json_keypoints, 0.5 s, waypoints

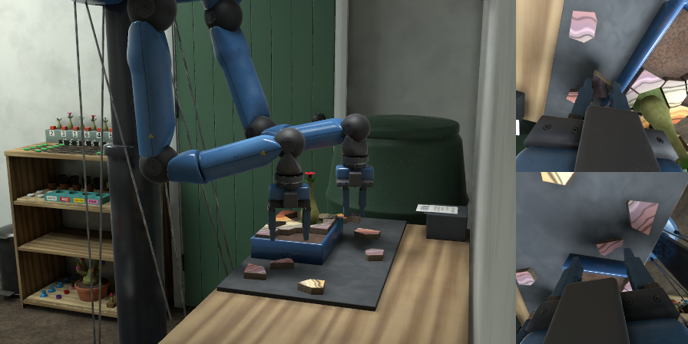R 388 -149 100, -1 1 -100, -93 -36 0, 70. L 509 50 114, 0 0 -100, -97 -24 0, 31. Base. Camera 782 -1490 546, -32 92 -20, 94 33 -1
{"right": {"points": [389.2, -150.0, 219.6, 430.5, -132.6, 99.5, 346.5, -165.2, 99.7]}, "left": {"points": [509.0, 50.3, 233.6, 484.2, 44.3, 113.6, 534.0, 56.4, 113.6]}, "base": [0.0, 0.0, 0.000]}

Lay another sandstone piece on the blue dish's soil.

{"right": {"points": [463.2, -250.6, 187.0, 507.9, -243.2, 67.1, 419.1, -258.0, 66.9]}, "left": {"points": [414.3, -31.0, 233.6, 406.3, -25.2, 113.6, 423.3, -37.8, 113.7]}, "base": [0.0, -0.2, 0.000]}
